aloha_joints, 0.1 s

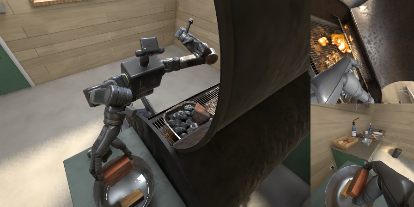R joints 139 35 -91 46 -123 92 -90, 703 -451 1138, 51 6 -86, 16 -99 3, 86, tips 14 -4 124, 24 97 125, 6 97 125, -10 42 56, -22 42 51. L joints 123 57 -19 139 -97 104 -12, 350 190 1229, 63 -77 12, -75 -57 32, 96, tips 15 12 123, 21 -106 124, 4 -106 125, -13 -107 122, -28 -104 102. Torso joints 117. Camera 933 -455 1620, -59 39 -71, 55 84 0
[2.151, 0.987, -0.336, 2.422, -1.699, 1.815, -0.205, 1.00, 0.015, 0.012, 0.123, 0.021, -0.106, 0.124, 0.004, -0.106, 0.125, -0.013, -0.107, 0.122, -0.028, -0.104, 0.102, 2.433, 0.616, -1.580, 0.796, -2.144, 1.613, -1.564, 0.90, 0.014, -0.004, 0.124, 0.024, 0.097, 0.125, 0.006, 0.097, 0.125, -0.010, 0.042, 0.056, -0.022, 0.042, 0.051, 0.117]

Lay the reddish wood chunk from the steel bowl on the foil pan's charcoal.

[2.151, 0.987, -0.336, 2.422, -1.699, 1.815, -0.205, 1.00, 0.015, 0.012, 0.123, 0.021, -0.106, 0.124, 0.004, -0.106, 0.125, -0.013, -0.107, 0.122, -0.028, -0.104, 0.102, 2.435, 0.616, -1.579, 0.798, -2.144, 1.616, -1.564, 0.74, 0.016, 0.016, 0.126, 0.023, 0.085, 0.126, 0.006, 0.089, 0.125, -0.010, 0.043, 0.056, -0.022, 0.042, 0.051, 0.117]
